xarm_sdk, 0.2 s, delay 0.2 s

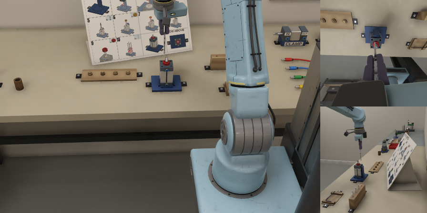R 249 -474 218, -1 0 -100, -97 -26 1, 7. Camera 323 706 901, -4 -75 -66, -100 5 1
arm.set_servo_cartesian([248.9, -474.3, 218.0, 179.4, 0.0, -75.0])
arm.set_gripper_position(84)

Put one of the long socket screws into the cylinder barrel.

arm.set_servo_cartesian([258.1, -471.1, 197.7, 179.7, -0.1, -75.1])
arm.set_gripper_position(1)
